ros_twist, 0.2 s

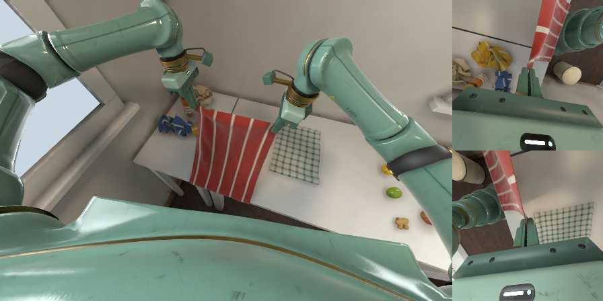R 422 -102 313, 0 16 -99, 98 -18 -2, 2. L 470 170 332, -5 -16 -99, -98 18 2, 2. Base. Head 8 60. Camera 107 9 685, 50 7 -87, 14 -99 0

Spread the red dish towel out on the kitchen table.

right_twist: {linear: {x: 0.084, y: -0.015, z: -0.024}, angular: {x: 0.01, y: -0.06, z: 0.00}}
right_gripper: {position: 0.000}
left_twist: {linear: {x: 0.086, y: -0.017, z: -0.024}, angular: {x: -0.05, y: -0.01, z: -0.02}}
left_gripper: {position: 0.000}
cmd_vel: {linear: {x: 0.000, y: 0.000}, angular: {z: 0.00}}
head: {pan: 0.00, tilt: 0.00}
